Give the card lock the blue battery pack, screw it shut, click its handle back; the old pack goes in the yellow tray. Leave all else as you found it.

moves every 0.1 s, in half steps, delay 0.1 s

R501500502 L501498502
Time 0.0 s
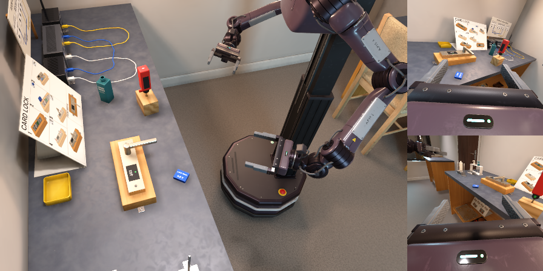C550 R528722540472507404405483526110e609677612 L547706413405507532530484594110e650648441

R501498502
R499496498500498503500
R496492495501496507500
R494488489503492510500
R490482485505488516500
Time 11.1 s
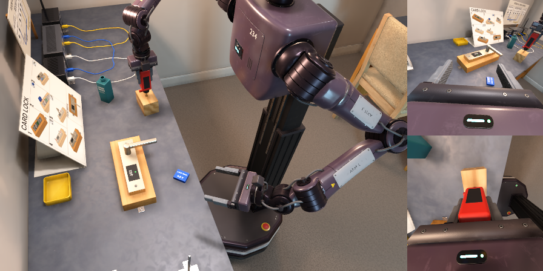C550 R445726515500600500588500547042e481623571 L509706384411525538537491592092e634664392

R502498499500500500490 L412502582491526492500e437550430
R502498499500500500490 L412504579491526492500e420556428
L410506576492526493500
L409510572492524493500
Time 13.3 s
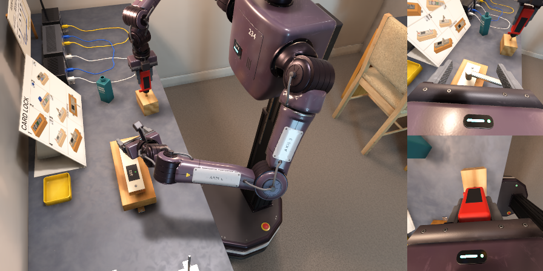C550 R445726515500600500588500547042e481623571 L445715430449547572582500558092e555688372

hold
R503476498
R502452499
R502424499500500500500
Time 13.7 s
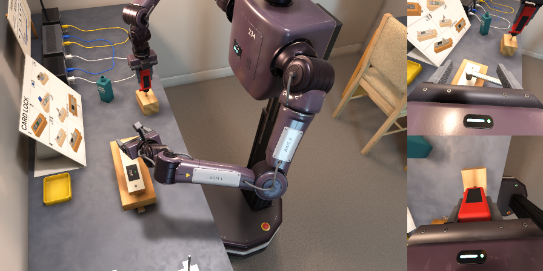C550 R445723515501600500588499547042e481623571 L445715430449547572582500558092e555688372

R503404498
R501398489
R500408474500498500500e489474489
R493442437500496500500e454460455
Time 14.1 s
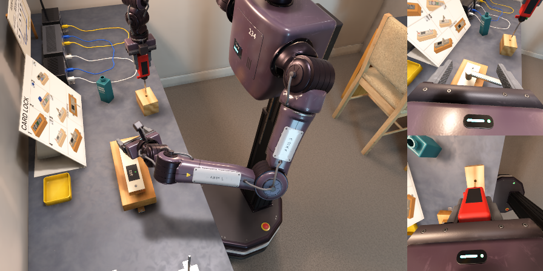C550 R445702513500600499588500547042e484619573 L446715430449547572582500558092e555688372

R485476400501494502500e427446423
R481496382503494500500e418450402
R484498380500494500500e428464396
R486500382498494501500e440478397
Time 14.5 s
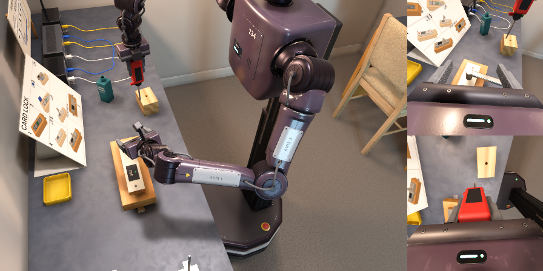C550 R441700489500600501586499551042e468609554 L445715429449547572582500558092e555688372

R485498384498494501500e447488391
R488498385498494501500e456494389
R486498386498494501500e466496386
R485500387500494500500e475500387
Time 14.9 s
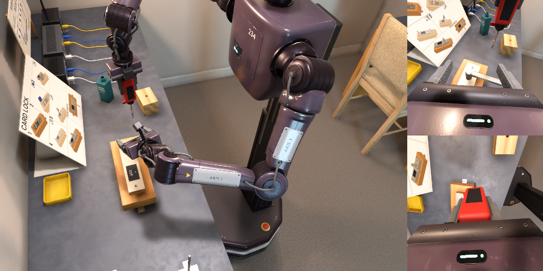C550 R437700464500600501584499555042e459607530 L445715430449547572582500558092e555688372

R485498394498494501500e484504393 L501498502
R491498421498496501500e492506419 L494498515
R494496451e498504446 L486498534
R500498480 L475496553
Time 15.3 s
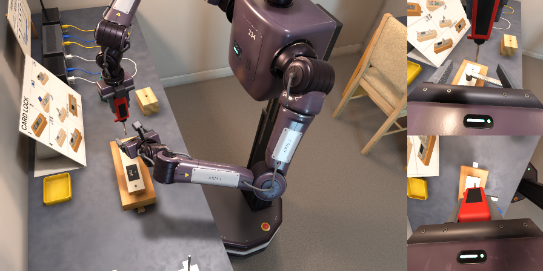C550 R435700446500600501582500557042e457608515 L444715431449546573582500558092e554688372

L465498563
L464498564
L471498556
R501496502500498500500 L487498538
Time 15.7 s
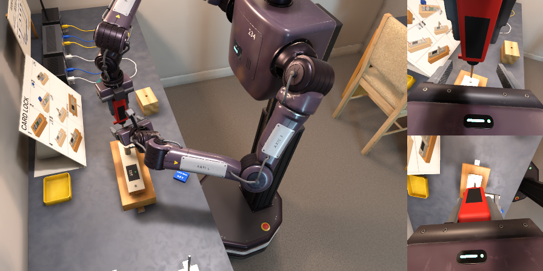C550 R434701445500600500582500557042e457608512 L436715446449547573582500557092e544688380

L505498522
L517498515
L518496514e506506511
L515496509500500500497e502504509
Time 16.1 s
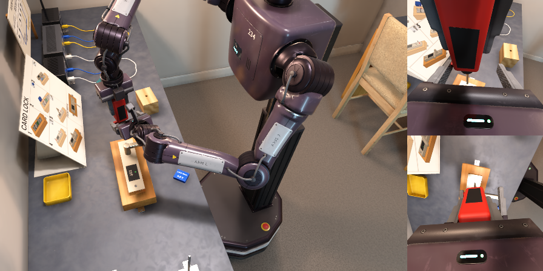C550 R435701445501600500582499558042e457608512 L437715449449547572582500558093e545689381

L507498502500502500497
L497500487
L495500471
L509498450
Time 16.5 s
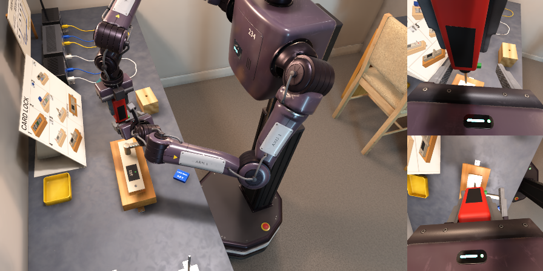C550 R434701445500600500582500558042e457608512 L437715447450547573582500557089e545689381

R504496499 L526496436
L529498444
L522498460
L512498480
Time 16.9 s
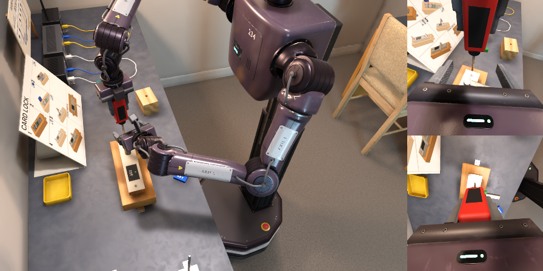C550 R435701445500600500582500558042e457608512 L441714436450547573582500557089e550688375

hold
hold
hold
hold
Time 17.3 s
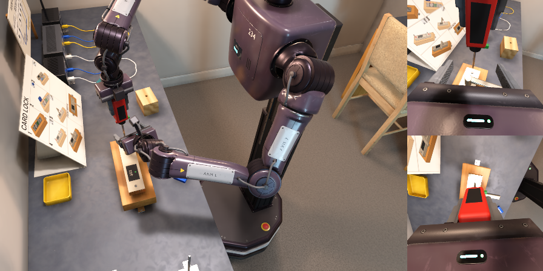C550 R434701445500600500582500558042e457608512 L442715434450547573582500557089e551688374

L503498500
R504496502
L502498503
R502496503
hold
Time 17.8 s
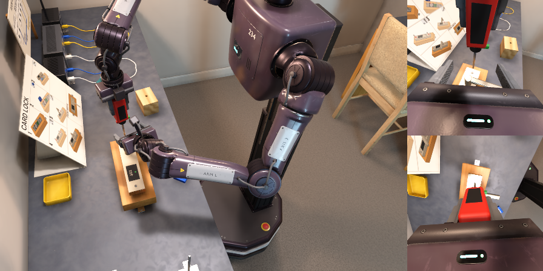C550 R435701445500600500582500558042e457608512 L442714435450547573582500557089e551688374

L503498500
hold
R501508502 L507498489e501502502
R500526503 L515498473
R500536503 L523498449
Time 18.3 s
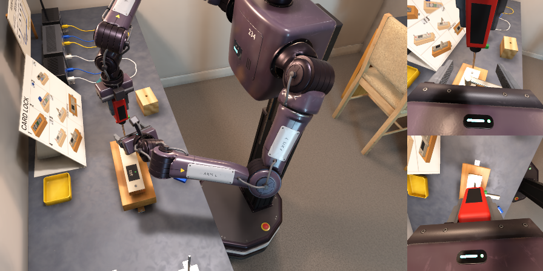C550 R434702445500600500582500558042e456609512 L443714433450547573582500557089e552688373

R500532500 L532498424
R501522502 L538498406
R503514500 L543498400e535480460
R504508502 L545498399
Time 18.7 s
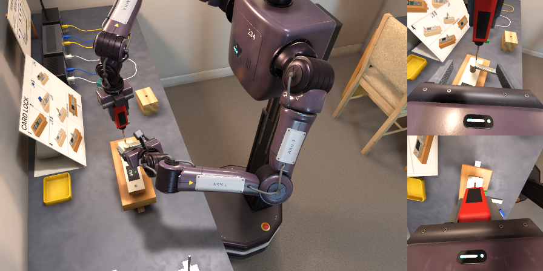C550 R434709445500600500582500558042e456613511 L450714415450547573582500557089e561684364

R502508503 L543498400e532462450
R502510503 L540500402e529456449
R501514502 L538500406e523460459
R501516502 L531500422500500500500e516462465
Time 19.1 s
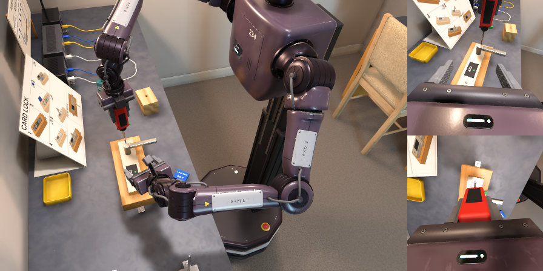C550 R434710445500600500582500558042e456613510 L459714393449547573582500557089e568676354

L521500445e509468473
L511500471
L503498490
hold
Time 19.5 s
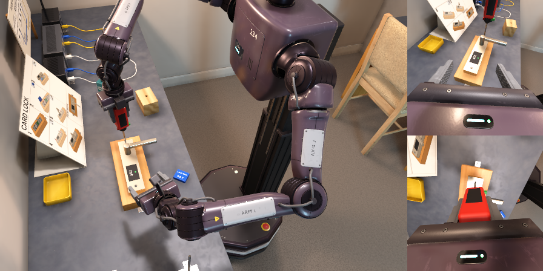C550 R434710445500600501582500558042e456613510 L463714383449546573582500557089e570671350

hold
hold
hold
hold
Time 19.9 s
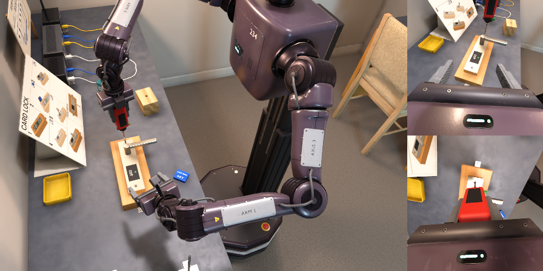C550 R434710445500600501582500558042e456613510 L463714382449547573582500557089e570671350

hold
hold
hold
hold
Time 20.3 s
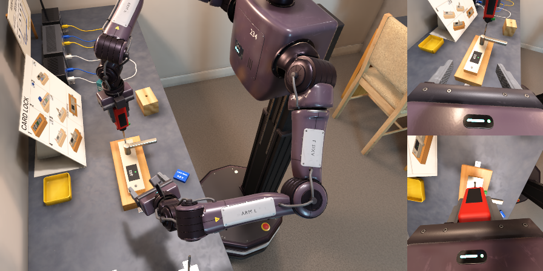C550 R434710445500600501582500558042e456613510 L463714382449547573582500557089e570671350

hold
hold
hold
L500500503
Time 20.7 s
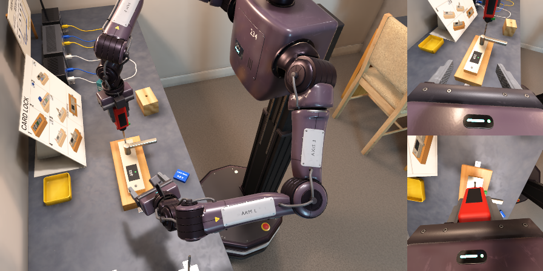C550 R434710445500600501582500558042e456613510 L463714382449547573582500557089e570671350

hold
hold
hold
hold
